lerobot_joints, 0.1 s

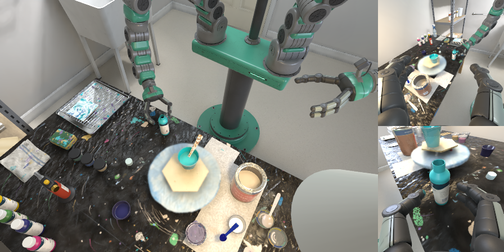R joints 16 15 -2 31 102 21 -77, 648 -81 831, 47 78 -42, 86 -52 0, 61, tips 0 -40 145, 12 38 147, -12 38 146. L joints 40 5 27 26 18 25 -26, 487 380 1132, 58 -76 -30, -81 -57 -12, 117, tips 0 68 146, 12 -66 147, -12 -66 147. Camera 1022 360 1592, -45 -34 -83, -59 81 -1
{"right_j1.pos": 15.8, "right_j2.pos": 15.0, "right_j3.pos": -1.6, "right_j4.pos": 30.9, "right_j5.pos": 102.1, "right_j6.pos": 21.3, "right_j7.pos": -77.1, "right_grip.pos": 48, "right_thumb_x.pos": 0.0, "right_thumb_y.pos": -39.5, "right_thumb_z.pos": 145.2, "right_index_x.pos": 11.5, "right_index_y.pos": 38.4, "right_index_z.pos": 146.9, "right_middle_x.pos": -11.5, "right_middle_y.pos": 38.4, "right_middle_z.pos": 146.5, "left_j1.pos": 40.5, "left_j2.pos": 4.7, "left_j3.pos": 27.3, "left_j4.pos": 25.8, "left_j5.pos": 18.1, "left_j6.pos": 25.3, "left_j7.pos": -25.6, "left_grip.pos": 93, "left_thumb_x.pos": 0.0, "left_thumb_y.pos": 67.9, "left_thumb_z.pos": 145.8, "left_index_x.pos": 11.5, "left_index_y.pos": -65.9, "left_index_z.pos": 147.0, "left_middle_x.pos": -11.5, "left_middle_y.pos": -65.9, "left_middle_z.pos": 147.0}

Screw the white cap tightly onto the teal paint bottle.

{"right_j1.pos": 18.3, "right_j2.pos": 13.8, "right_j3.pos": -2.8, "right_j4.pos": 30.9, "right_j5.pos": 99.1, "right_j6.pos": 21.5, "right_j7.pos": -75.4, "right_grip.pos": 49, "right_thumb_x.pos": 0.0, "right_thumb_y.pos": -40.0, "right_thumb_z.pos": 145.2, "right_index_x.pos": 11.5, "right_index_y.pos": 39.5, "right_index_z.pos": 147.0, "right_middle_x.pos": -11.5, "right_middle_y.pos": 39.5, "right_middle_z.pos": 146.5, "left_j1.pos": 39.0, "left_j2.pos": 4.4, "left_j3.pos": 26.1, "left_j4.pos": 26.8, "left_j5.pos": 18.1, "left_j6.pos": 23.9, "left_j7.pos": -25.1, "left_grip.pos": 79, "left_thumb_x.pos": 0.0, "left_thumb_y.pos": 58.9, "left_thumb_z.pos": 145.8, "left_index_x.pos": 11.5, "left_index_y.pos": -54.9, "left_index_z.pos": 147.0, "left_middle_x.pos": -11.5, "left_middle_y.pos": -54.9, "left_middle_z.pos": 147.0}
